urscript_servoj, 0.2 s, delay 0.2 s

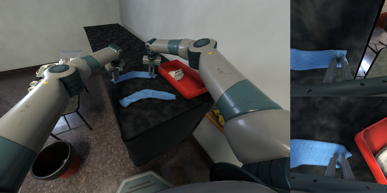R joints 95 19 -114 48 -81 70 -127, 848 -261 16, 19 -8 -98, -41 -91 0, 15. L joints 88 -3 -95 36 75 -77 -113, 856 36 17, 29 14 -95, -44 90 0, 15. Torso joints 547. Base. Head -14 46. Camera 133 -21 524, 67 -17 -72, -25 -97 0
servoj([1.6600, 0.3350, -1.9838, 0.8313, -1.4117, 1.2165, -2.2246]) # right
rq_move(226) # right
servoj([1.5291, -0.0538, -1.6574, 0.6209, 1.3107, -1.3522, -1.9652]) # left
rq_move(225) # left
set_torso([0.547])
set_base([0.000, 0.000, 0.0000])
set_head([-0.2508, 0.7988])

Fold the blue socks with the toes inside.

servoj([1.6515, 0.3186, -1.9796, 0.8025, -1.4054, 1.2224, -2.2373]) # right
rq_move(241) # right
servoj([1.5221, -0.0884, -1.6547, 0.5538, 1.3127, -1.3456, -1.9969]) # left
rq_move(240) # left
set_base([0.000, 0.000, 0.0004])
